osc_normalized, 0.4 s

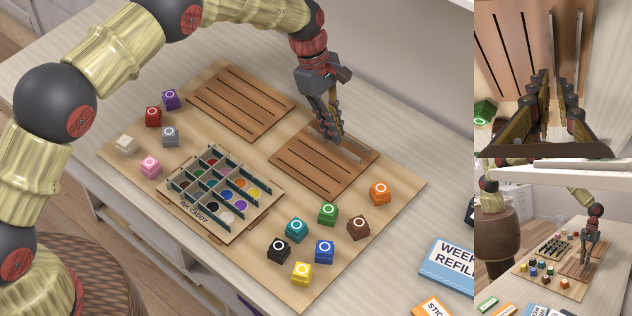R 618 -440 896, -19 -28 -94, 83 -55 0, 10. Base. Camera -449 -526 2109, 61 18 -77, 20 -98 -7

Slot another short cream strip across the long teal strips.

[0.008, -0.003, -0.016, 0.006, -0.007, 0.027, 0.85, 0.000, 0.000, 0.000]
